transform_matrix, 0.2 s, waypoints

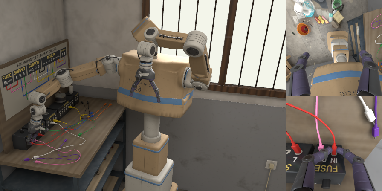R 392 -623 50, 7 -30 -95, 97 24 0, 8, tips 0 -12 145, 0 12 146. L 275 69 452, 0 0 -100, 0 -100 0, 126, tips 0 75 146, 0 -74 147. Base. Camera 1415 594 981, -84 -39 -38, -44 90 3
right matrix: -0.226 0.971 0.074 0.392 0.925 0.237 -0.297 -0.623 -0.306 0.001 -0.952 0.050; gripper: 0.008; thumb: 0.000 -0.012 0.145; index: 0.000 0.012 0.146
left matrix: 1.000 0.001 -0.003 0.275 0.001 -1.000 0.001 0.069 -0.003 -0.001 -1.000 0.452; gripper: 0.126; thumb: 0.000 0.075 0.146; index: 0.000 -0.074 0.147
base: 0.000 0.000 0.000

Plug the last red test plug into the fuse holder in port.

right matrix: -0.226 0.971 0.072 0.392 0.926 0.238 -0.295 -0.623 -0.303 0.000 -0.953 0.049; gripper: 0.017; thumb: 0.000 -0.020 0.145; index: 0.000 0.019 0.146
left matrix: 1.000 0.001 -0.003 0.275 0.001 -1.000 0.002 0.069 -0.003 -0.002 -1.000 0.452
